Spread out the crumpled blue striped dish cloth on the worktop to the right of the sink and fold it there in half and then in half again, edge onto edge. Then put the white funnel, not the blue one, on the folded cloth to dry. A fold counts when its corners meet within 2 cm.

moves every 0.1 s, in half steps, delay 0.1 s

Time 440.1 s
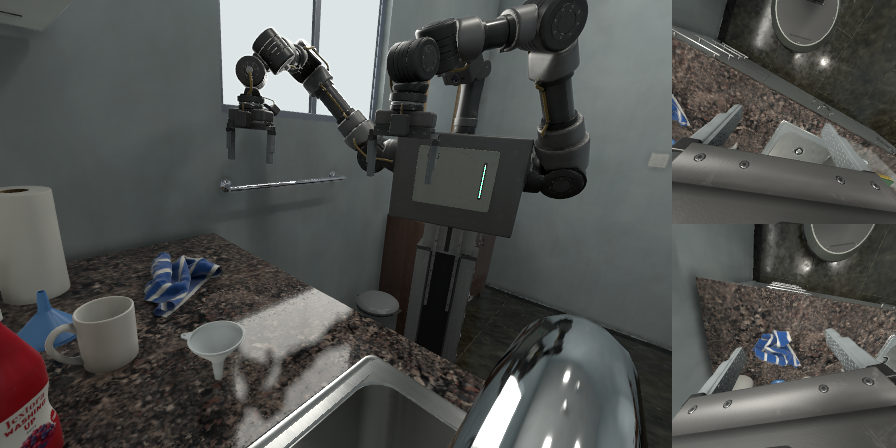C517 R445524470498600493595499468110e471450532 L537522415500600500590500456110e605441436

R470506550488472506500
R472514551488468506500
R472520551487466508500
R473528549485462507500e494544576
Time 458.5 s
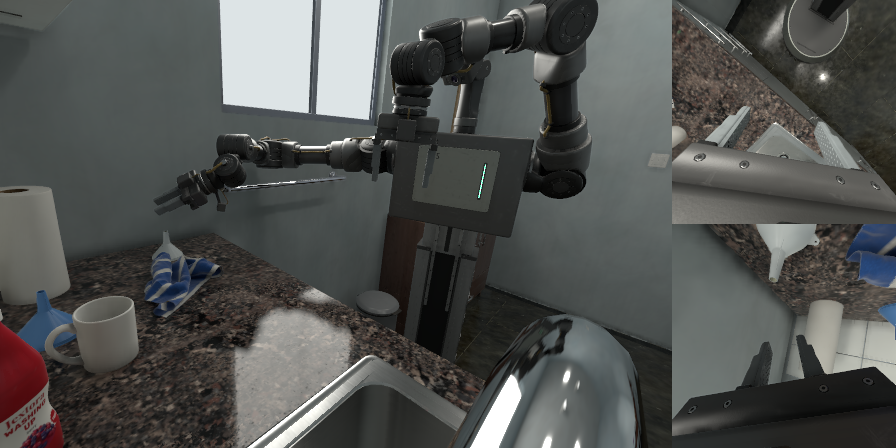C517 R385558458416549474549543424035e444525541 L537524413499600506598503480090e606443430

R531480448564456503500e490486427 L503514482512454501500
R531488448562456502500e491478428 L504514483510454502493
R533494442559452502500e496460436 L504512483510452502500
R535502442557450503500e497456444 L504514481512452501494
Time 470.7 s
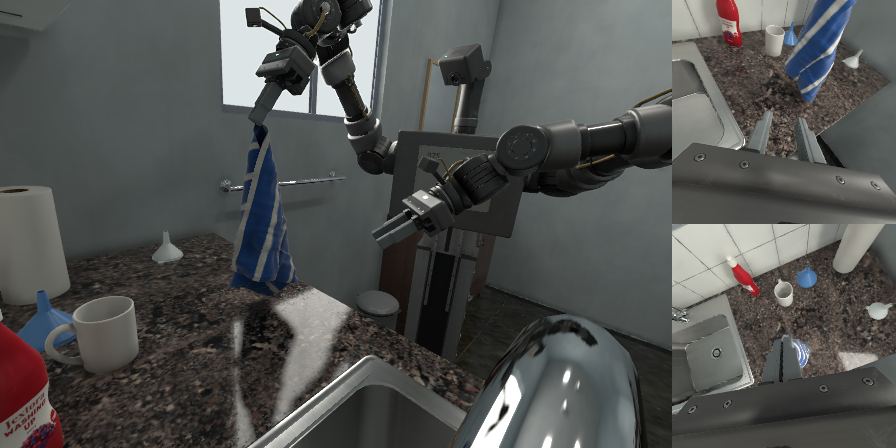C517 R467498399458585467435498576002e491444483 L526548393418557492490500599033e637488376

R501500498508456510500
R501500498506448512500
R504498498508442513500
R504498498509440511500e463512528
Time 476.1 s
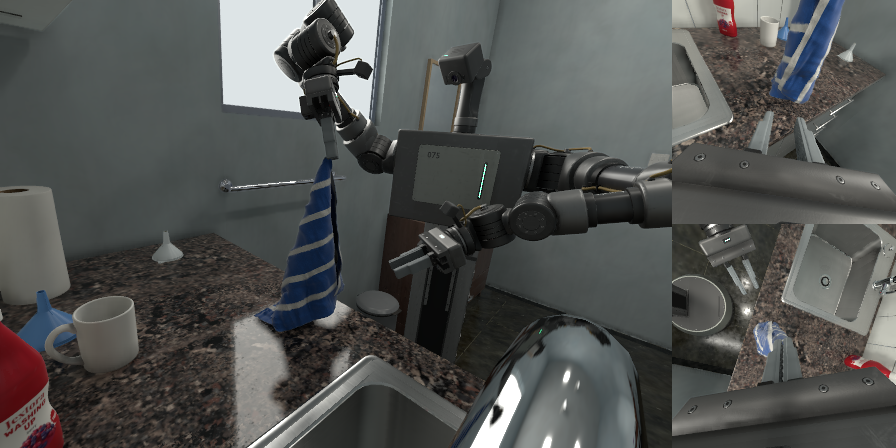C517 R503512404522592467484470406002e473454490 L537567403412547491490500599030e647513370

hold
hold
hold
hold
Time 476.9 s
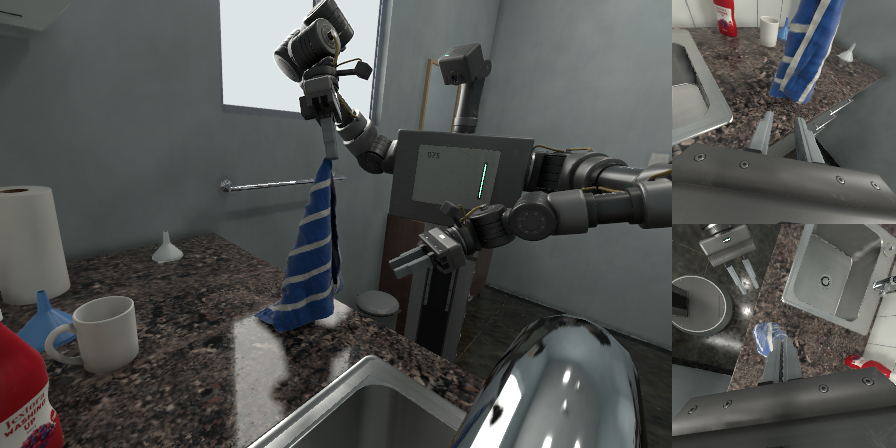C517 R503512404522592467483470406002e473454490 L537566403412547491490500599030e647513370

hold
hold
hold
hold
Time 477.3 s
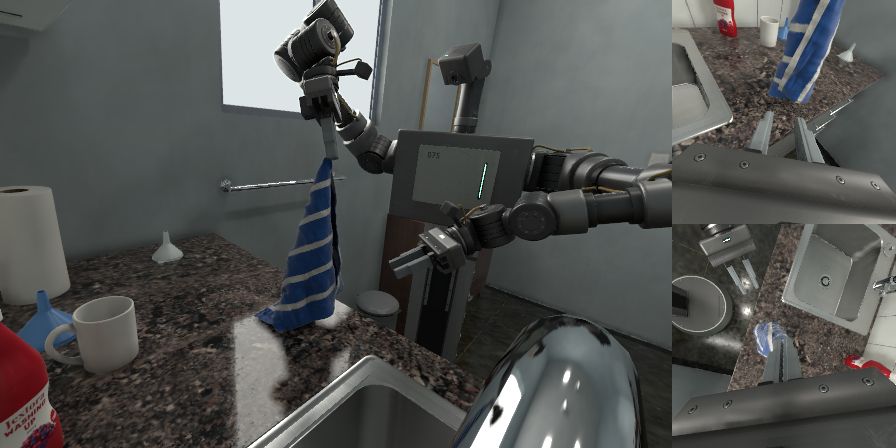C517 R503512404522592467483470406002e473454490 L537566403412547491490500599030e647513370

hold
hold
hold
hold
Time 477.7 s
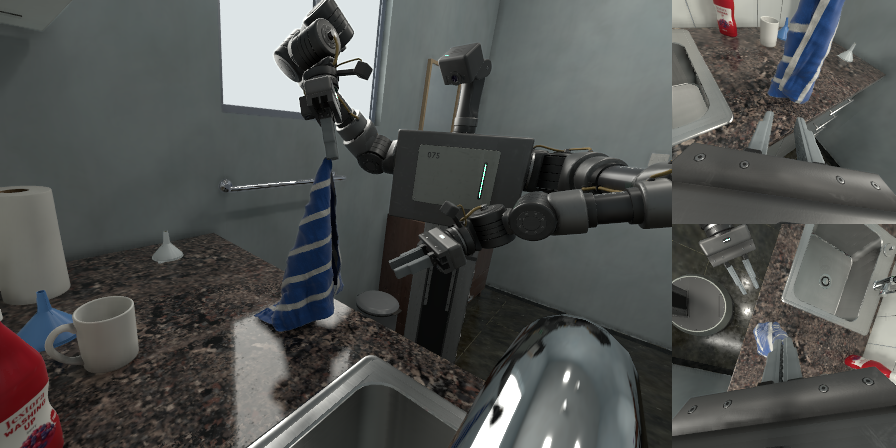C517 R503512404522592467483470406002e473454490 L537566403412547491490500599030e647513370

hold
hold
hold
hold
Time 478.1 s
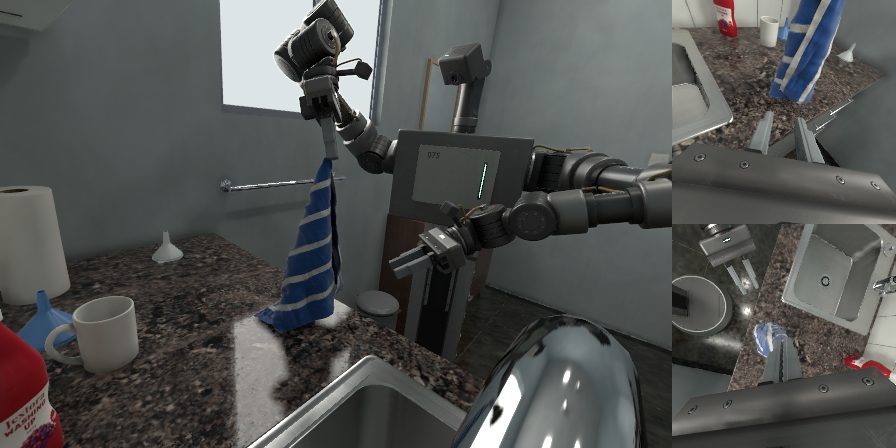C517 R503512404522592467483470406002e473454490 L537566403412547491490500599030e647513370

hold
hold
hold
R504504505500496500500
R508510510500494500500
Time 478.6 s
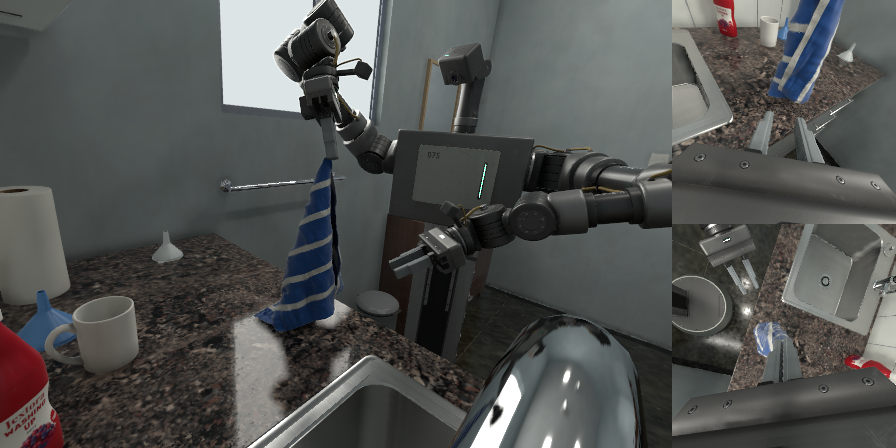C517 R503512404522592467483470406002e473454490 L537566403412547491490500599030e647513370

R515518517499490502500
R519524525499486502500
R521528529499482502500
R523530530500482500500
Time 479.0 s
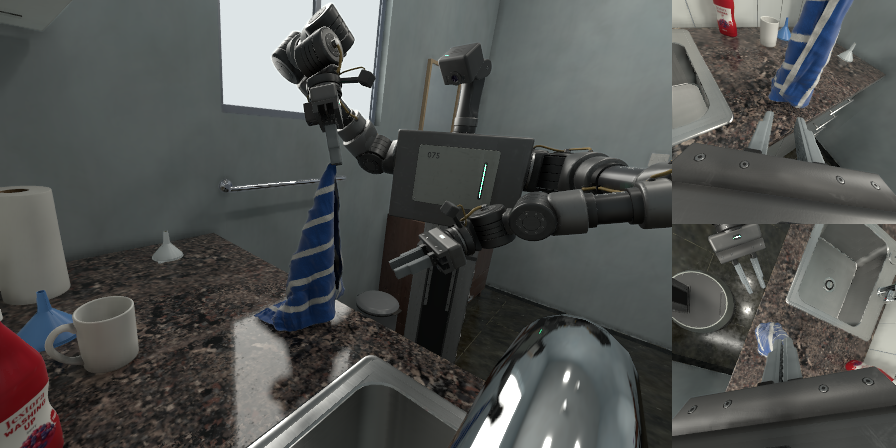C517 R505516407523592468490469405002e471455492 L537566403412547491490500599030e647513370

R522528528500484500500
R521526526499484502500
R517520521499488502500
R511514515500492500500
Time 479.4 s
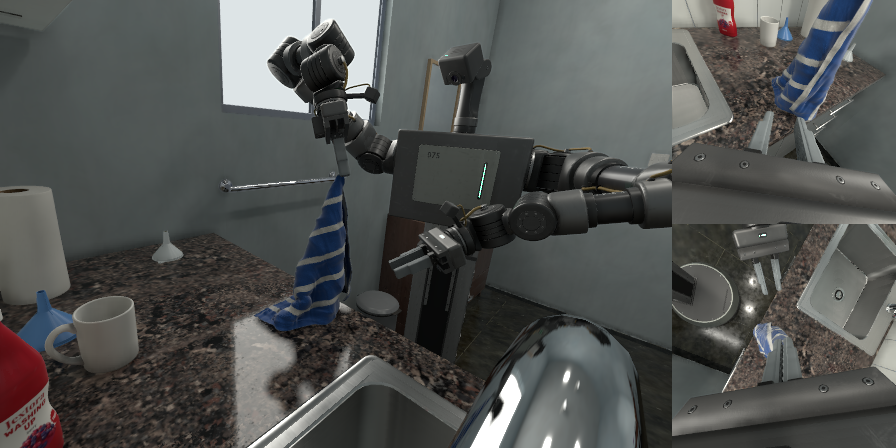C517 R510522413526592470502469405002e468458494 L537566403412547491490500599030e647513370

hold
hold
hold
hold
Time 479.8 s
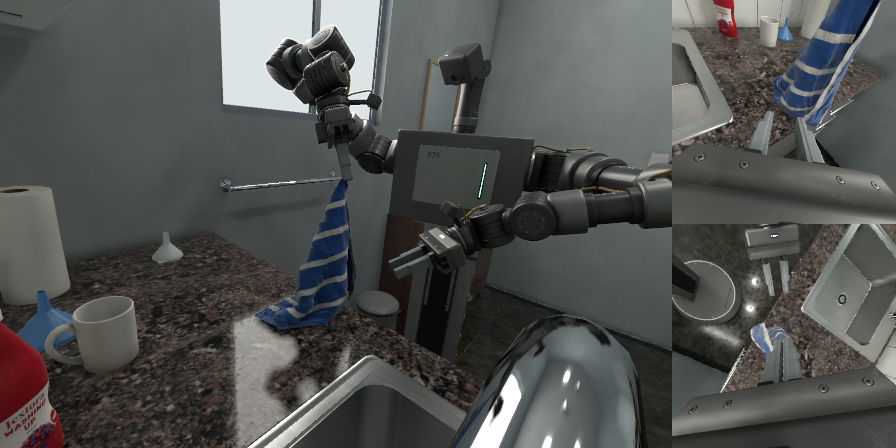C517 R511524415527592471505469405002e467459495 L537566403412547491490500599030e647513370

hold
hold
hold
hold
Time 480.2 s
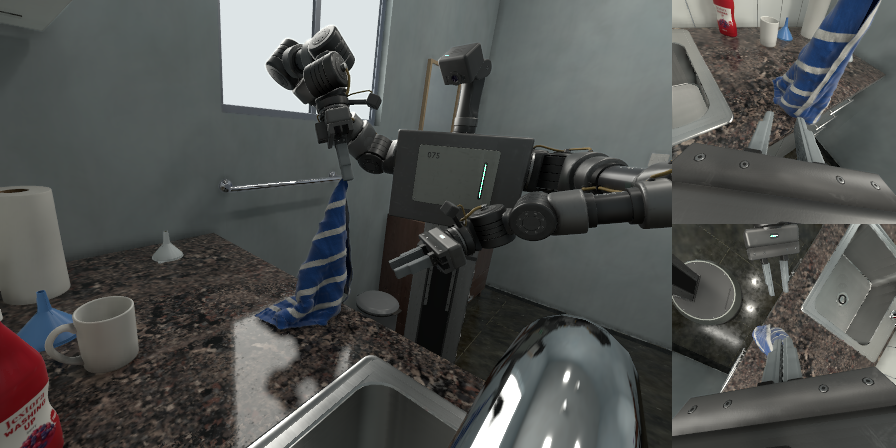C517 R511524415527592471505469405002e467459495 L537566403412547491490500599030e647513370

hold
hold
hold
hold
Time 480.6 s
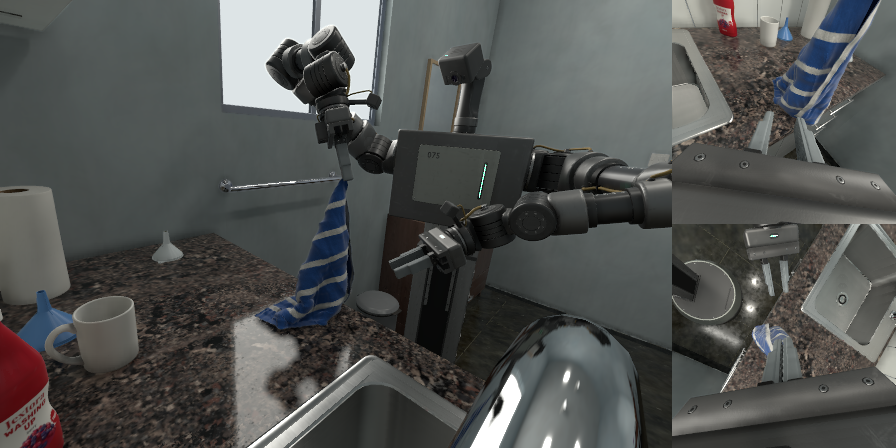C517 R511524415527592471505469405002e467459495 L537566403412547491490500599030e647513370

hold
hold
L497502501500506500500
L494506501499514497500
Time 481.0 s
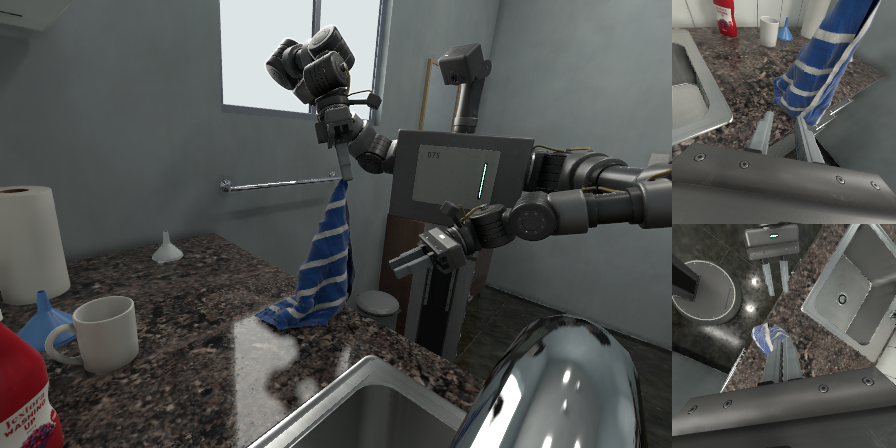C517 R511524415527592471505469405002e467459495 L537566403412547491490500599030e647513370

L488510499499524497500
L483512500499532497500
L483514500498534499500
L483514500498536499497
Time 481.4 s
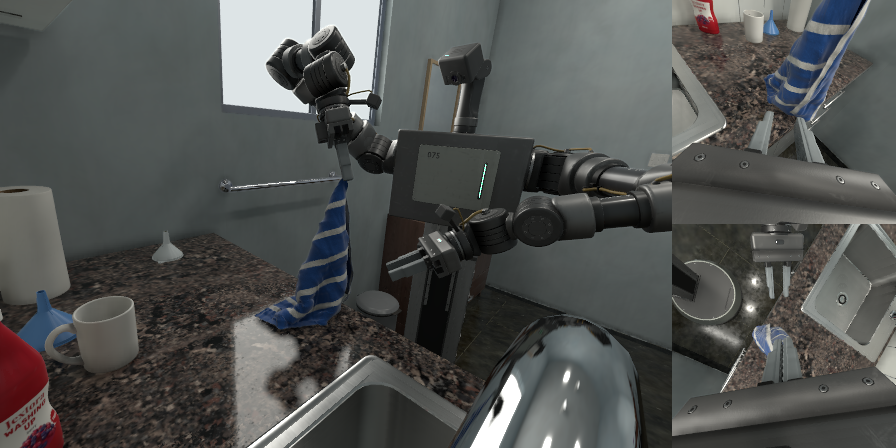C517 R511524415527592471505469405002e467459495 L535568403413548504505500600030e649514370

L483514500499536497497
L483512500499536497500
L484512501498536496500
L484514501498538496500
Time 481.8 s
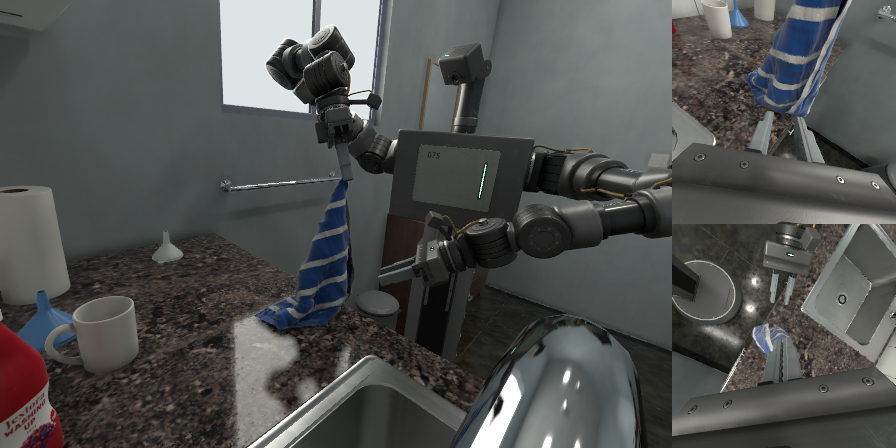C517 R511524415527592471505469405002e467459495 L531571403417550526530501595030e647515370

L484514501499536497500
L486514500498536499500
L486512500498536499500
L486512500499536497500
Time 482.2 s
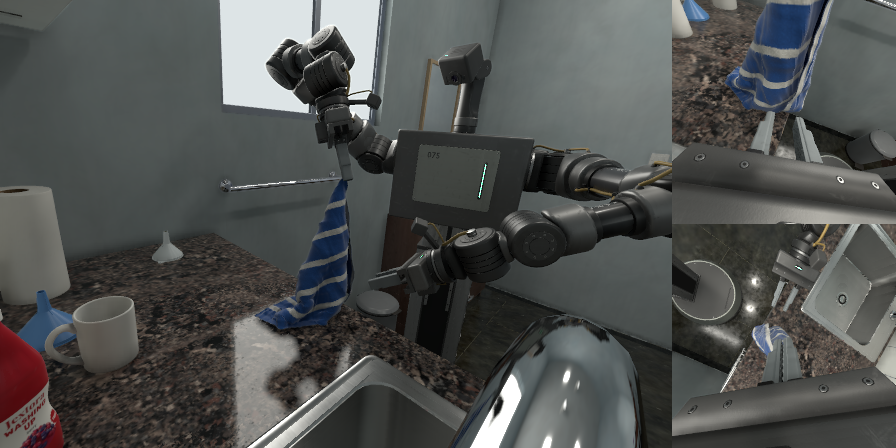C517 R511524415527592471505469405002e467459495 L528574403428552546555501584027e639515371

L486514500498536496500
L486514500498536496497
L487514498499536497500
L487514498499534497500
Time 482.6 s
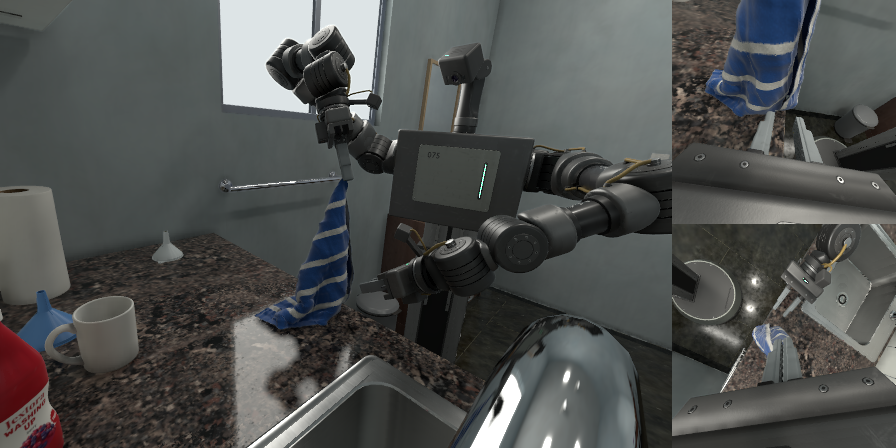C517 R511524415527592471505469405002e467459495 L525577403443554562574501567027e626514373

L491510499498526499500
L493506500498518499500
hold
L500500500500504500500
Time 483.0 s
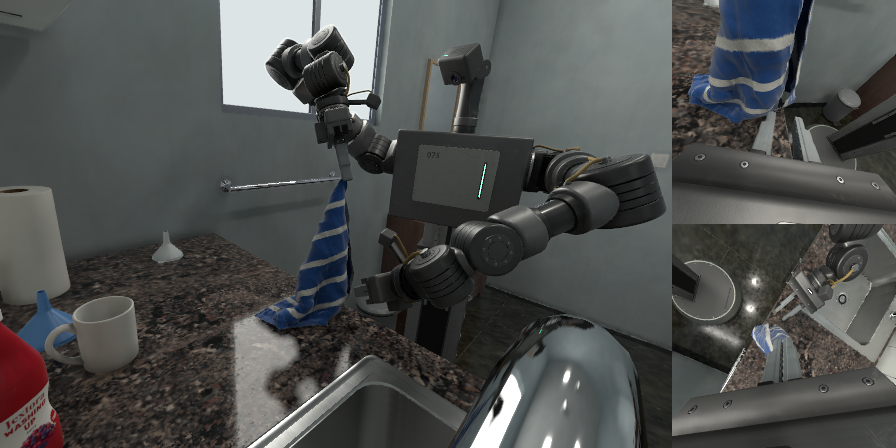C517 R511524415527592471505469405002e467459495 L523579402457554572586500551024e614515378

hold
hold
hold
L495504511500500500503
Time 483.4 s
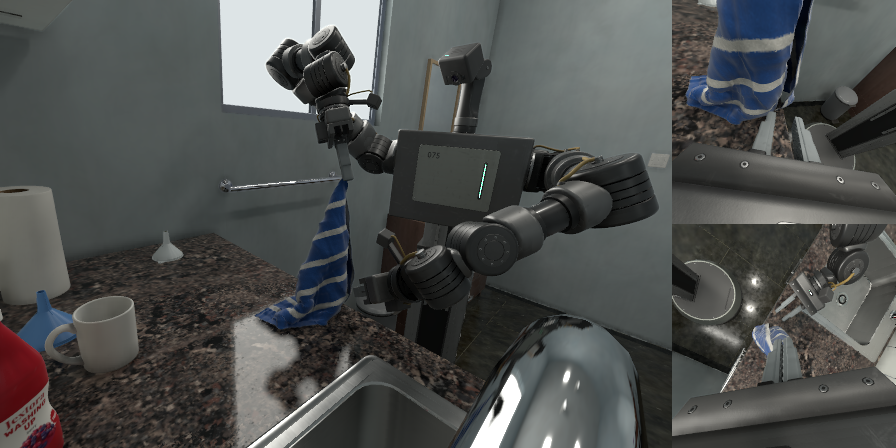C517 R511524415527592471505469405002e467459495 L523579402459554573587500549024e613515378

L490508522
L486512531
L484516533
L484518530
